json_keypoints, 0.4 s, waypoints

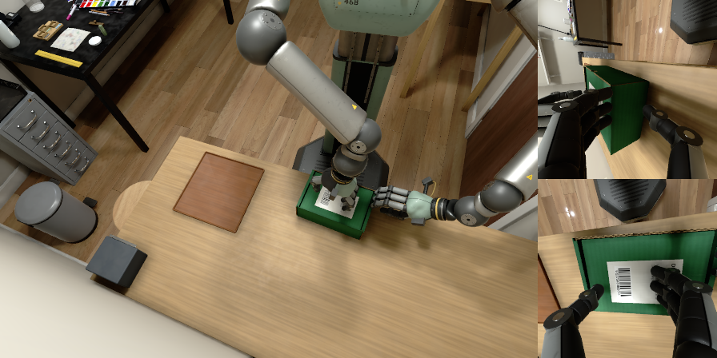R 501 -3 922, -7 -12 -99, 12 98 -13, 66, tips 0 -43 145, 23 41 147, 0 41 146, -23 51 147. L 480 148 882, -11 -83 -55, 8 55 -83, 43, tips 0 31 145, 23 -29 146, 0 -29 147, -23 -29 147. Base. Camera 915 12 1774, -43 -22 -88, -29 95 -9
{"right": {"points": [509.2, 11.8, 1041.3, 495.6, -45.4, 928.2, 506.2, 39.1, 916.8], "thumb": [0.0, -43.0, 144.6], "index": [23.0, 41.3, 146.7], "middle": [0.0, 40.6, 146.5], "ring": [-23.0, 51.4, 146.5]}, "left": {"points": [493.6, 247.0, 948.0, 482.8, 165.0, 855.5, 477.5, 130.7, 907.9], "thumb": [0.0, 31.3, 144.5], "index": [23.0, -29.3, 146.4], "middle": [0.0, -29.2, 146.6], "ring": [-23.0, -29.2, 146.6]}, "base": [0.0, 0.0, 0.000]}

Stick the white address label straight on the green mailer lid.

{"right": {"points": [499.0, 10.1, 1037.7, 493.5, -48.2, 924.5, 505.0, 36.3, 913.1], "thumb": [0.0, -43.5, 145.3], "index": [23.0, 40.9, 146.7], "middle": [0.0, 40.7, 146.3], "ring": [-23.0, 48.0, 146.3]}, "left": {"points": [491.2, 246.9, 941.0, 479.5, 162.9, 852.7, 475.7, 135.8, 892.0], "thumb": [0.0, 30.9, 144.4], "index": [23.0, -18.5, 145.0], "middle": [0.0, -20.0, 144.5], "ring": [-23.0, -21.2, 145.1]}, "base": [0.0, 0.1, 0.000]}
